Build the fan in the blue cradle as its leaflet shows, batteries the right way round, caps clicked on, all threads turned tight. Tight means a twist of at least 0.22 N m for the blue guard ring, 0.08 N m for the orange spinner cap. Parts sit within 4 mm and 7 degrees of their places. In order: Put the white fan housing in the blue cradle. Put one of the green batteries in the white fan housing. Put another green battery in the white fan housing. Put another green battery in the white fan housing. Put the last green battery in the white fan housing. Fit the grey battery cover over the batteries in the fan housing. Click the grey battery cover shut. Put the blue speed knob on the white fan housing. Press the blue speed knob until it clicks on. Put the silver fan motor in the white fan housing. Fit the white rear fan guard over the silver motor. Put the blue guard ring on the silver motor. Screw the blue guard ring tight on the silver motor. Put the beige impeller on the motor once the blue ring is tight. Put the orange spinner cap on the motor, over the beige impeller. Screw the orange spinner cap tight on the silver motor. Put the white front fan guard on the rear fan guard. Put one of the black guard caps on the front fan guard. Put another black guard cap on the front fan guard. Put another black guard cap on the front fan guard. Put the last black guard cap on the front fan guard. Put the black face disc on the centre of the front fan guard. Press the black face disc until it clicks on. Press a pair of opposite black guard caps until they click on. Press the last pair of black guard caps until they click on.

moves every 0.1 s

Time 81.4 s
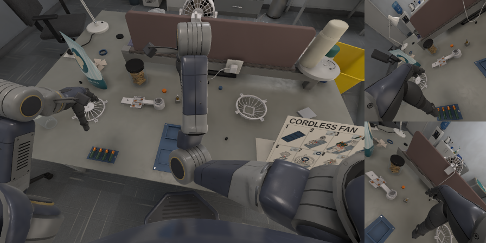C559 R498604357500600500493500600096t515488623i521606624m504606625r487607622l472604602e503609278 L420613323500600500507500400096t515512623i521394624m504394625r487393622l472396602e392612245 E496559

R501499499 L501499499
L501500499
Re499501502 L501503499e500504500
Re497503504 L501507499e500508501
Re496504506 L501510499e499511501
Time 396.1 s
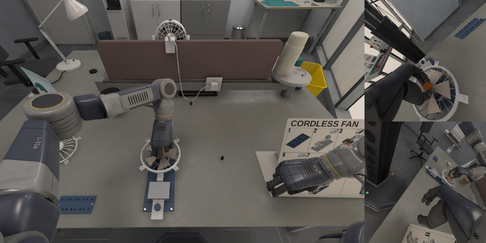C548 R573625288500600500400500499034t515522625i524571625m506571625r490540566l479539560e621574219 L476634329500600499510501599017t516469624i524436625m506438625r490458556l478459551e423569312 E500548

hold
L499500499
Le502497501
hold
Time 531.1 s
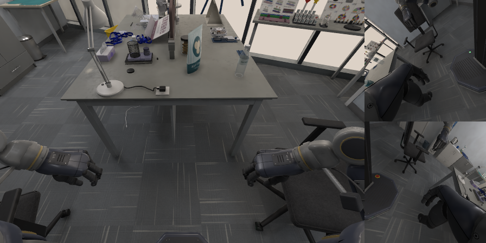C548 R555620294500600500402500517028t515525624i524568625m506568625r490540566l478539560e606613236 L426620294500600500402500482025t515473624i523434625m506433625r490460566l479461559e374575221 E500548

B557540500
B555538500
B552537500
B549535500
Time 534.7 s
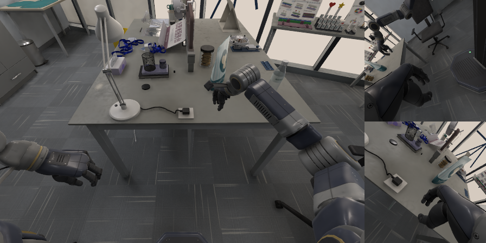C548 R537622383500600499491501600028t515525624i524568625m506568625r490540566l478539560e590593297 L426620293500600500402500482025t515473624i523434625m506433625r490460566l479461559e374575221 E500548

R493509534501515499500
R496506523501511500500
R498503514501507500500
R500501506
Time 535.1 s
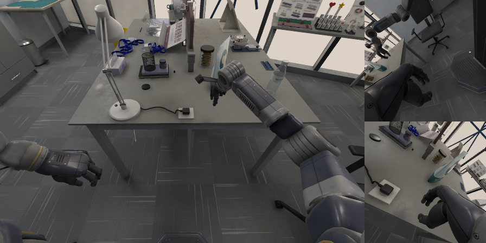C548 R535625392500600499505501600028t515525624i524568625m506568625r490540566l478539560e581590304 L426620293500600500402500482025t515473624i523434625m506433625r490460566l479461559e374575220 E500548

R501501501501501500500
hold
R501500499
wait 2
B502501500
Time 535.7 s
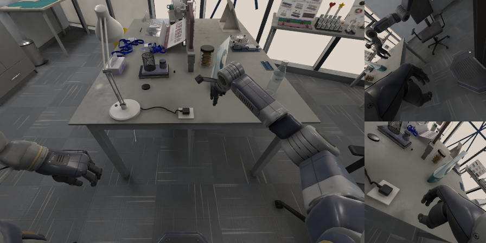C548 R535625393500600500505500600028t515525624i524568625m506568625r490540566l478539560e580591304 L426620293500600500402500482025t515473624i523434625m506433625r490460566l479461559e374575221 E500548

B507503500
B514506500
B522510500
B530514501
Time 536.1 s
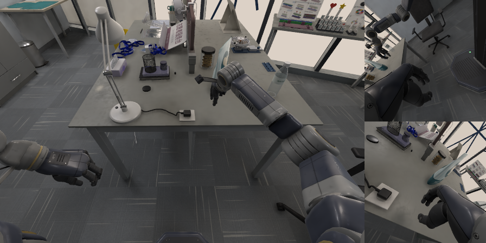C548 R535625393500600500505500600028t515525624i524568625m506568625r490540566l478539560e579591305 L426620294500600500402500482025t515473624i523434625m506433625r490460566l479461559e373575222 E500548

B537516501
B542519501
B547521500
B552523500
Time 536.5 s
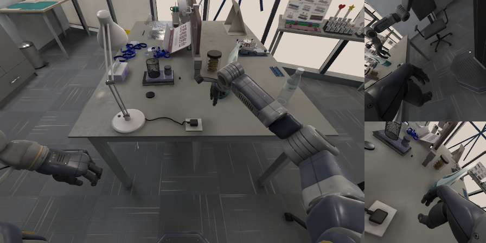C548 R535625393500600500505500600028t515525624i524568625m506568625r490540566l478539560e579591307 L426620294500600500402500482025t515473624i523434625m506433625r490460566l479461559e372575224 E500548

B555525501
B558526501
B560527501
B560527501
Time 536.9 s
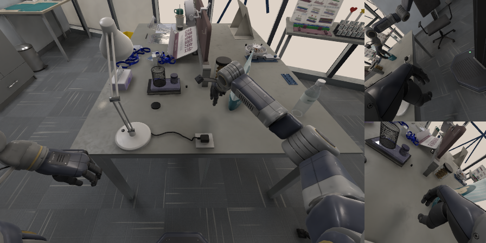C548 R535625393500600500505500600028t515525624i524568625m506568625r490540566l478539560e579591308 L426620293500600500402500482025t515473624i523434625m506433625r490460566l479461559e372575224 E500548

B560527501
B559526501
B556525501
B553523500
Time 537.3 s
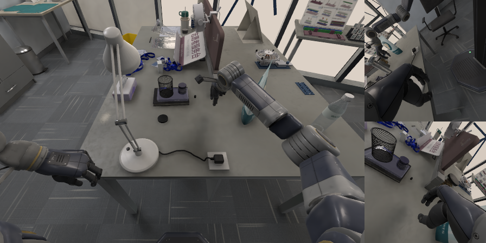C548 R535625393500600500505500600028t515525624i524568625m506568625r490540566l478539560e579591307 L426620293500600500402500482025t515473624i523434625m506433625r490460566l479461559e373575223 E500548

B549522500
B543520501
B537517501
B531514500
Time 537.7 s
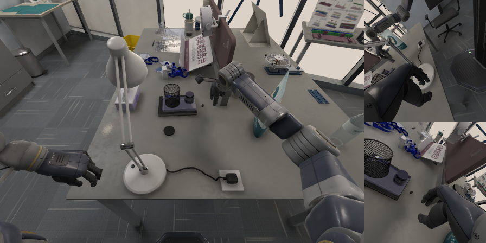C548 R535625392500600500505500600028t515525624i524568625m506568625r490540566l478539560e580590305 L426620293500600500402500482025t515473624i523434625m506433625r490460566l479461559e374575221 E500548

B525511500
B517507500
B509504500
hold
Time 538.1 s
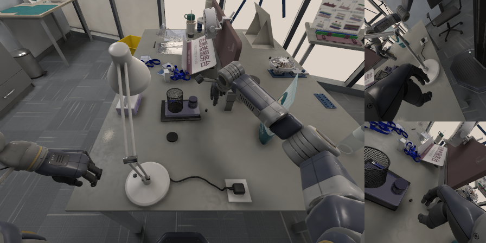C548 R536625392500600500505500600028t515525624i524568625m506568625r490540566l478539560e581590303 L426620293500600499402500482025t515473624i523434625m506433625r490460566l479461559e374575219 E500548

hold
hold
hold
hold
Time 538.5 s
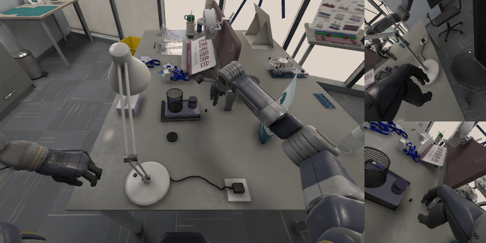C548 R535625393500600500505500600028t515525624i524568625m506568625r490540566l478539560e580591304 L426620293500600500402500482025t515473624i523434625m506433625r490460566l479461559e374575221 E500548

hold
hold
hold
R498513508
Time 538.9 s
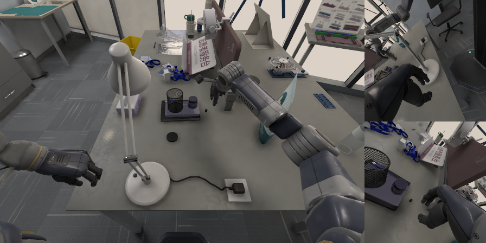C548 R535625393500600500505500600028t515525624i524568625m506568625r490540566l478539560e580591304 L426620293500600500402500482025t515473624i523434625m506433625r490460566l479461559e374575221 E500548

R495527519
R494532523
R494530522
R495526518
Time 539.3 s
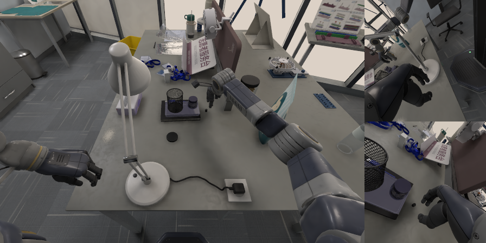C548 R533638402500600499505501600028t515525624i524568625m506568625r490540566l478539560e571592307 L426620293500600500402500482025t515473624i523434625m506433625r490460566l479461559e374575220 E500548

R496520514
R498514510
R499509507
hold
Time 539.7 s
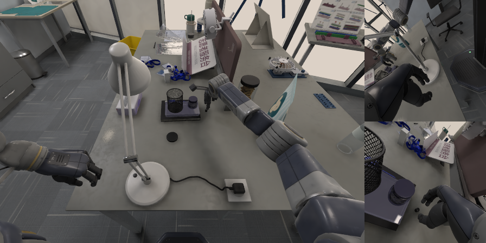C548 R531645407500600500505500600028t515525624i524568625m506568625r490540566l478539560e564591309 L426620293500600500402500482025t515473624i523434625m506433625r490460566l479461559e374575220 E500548

hold
hold
R501500499
hold
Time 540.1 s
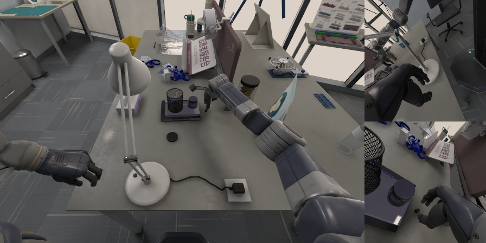C548 R531645407500600500505500600028t515525624i524568625m506568625r490540566l478539560e563591309 L426620293500600500402500482025t515473624i523434625m506433625r490460566l479461559e374575220 E500548

hold
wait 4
R501498499
hold
R501499499
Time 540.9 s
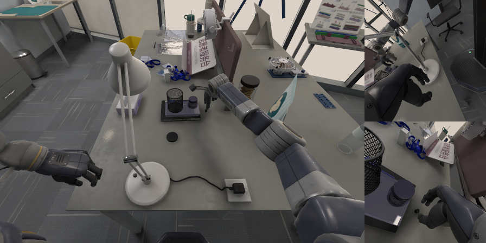C548 R531645407500600500505500600028t515525624i524568625m506568625r490540566l478539560e563591309 L426620293500600500402500482025t515473624i523434625m506433625r490460566l479461559e374575220 E500548

hold
hold
R501509498
R502518498
R502519499
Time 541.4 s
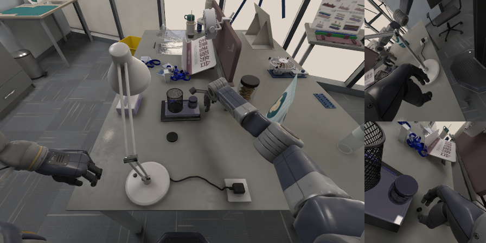C548 R532650407500600500505500600028t515525624i524568625m506568625r490540566l478539560e562592309 L426620293500600500402500482025t515473624i523434625m506433625r490460566l479461559e374575220 E500548

R501514499
R500510498
R500506499
R501503499
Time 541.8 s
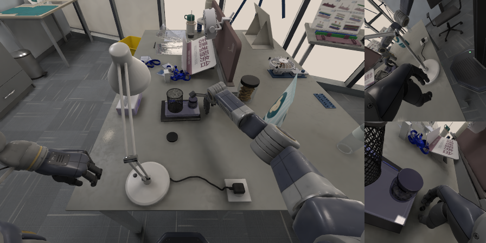C548 R531654407500600500505500600028t515525624i524568625m506568625r490540566l478539560e561594308 L426620293500600500402500482025t515473624i523434625m506433625r490460566l479461559e374575220 E500548

R501500499
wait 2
Rt500504500i500495500m500496500
hold
Rt500504500i500495500m500496500
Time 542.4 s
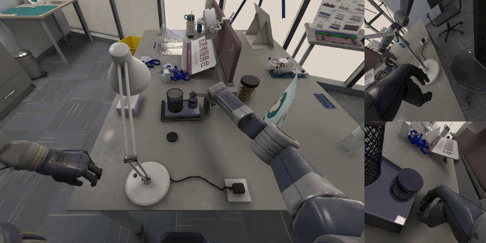C548 R531654407500600500505500600021t515528624i524564625m506565625r490540566l478539560e561594308 L426620293500600500402500482025t515473624i523434625m506433625r490460566l479461559e374575220 E500548

Rt500504500i500495500m500496500
Ri500495500m500496500
Rt500503500i500494500m500496500
Rt500504500i500494500m500496500
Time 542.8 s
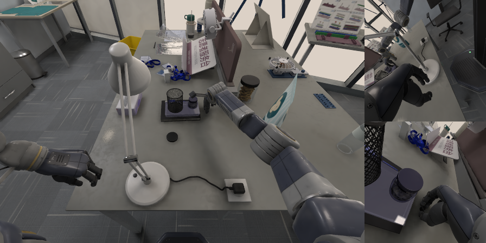C548 R531654407500600500505500600014t515532624i524559626m506561625r490540566l478539560e561594308 L426620293500600500402500482025t515473624i523434625m506433625r490460566l479461559e374575220 E500548

Ri500494500m500496500
Rt500504500i500494499m500496500
Rt500499500i500499499m500496500
Rm500496500
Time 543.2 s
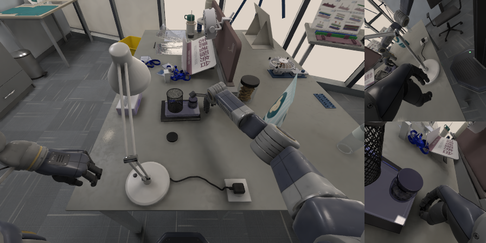C548 R531654407500600500505500600007t515534625i524554626m506556625r490540566l478539560e561594308 L426620293500600500402500482025t515473624i523434625m506433625r490460566l479461559e374575220 E500548

Rm500495500
Rt500501500m501500500
Rt500507499i499498500m500499499r500500499
Rt501511497i499496499m500498498r500500497l501500497
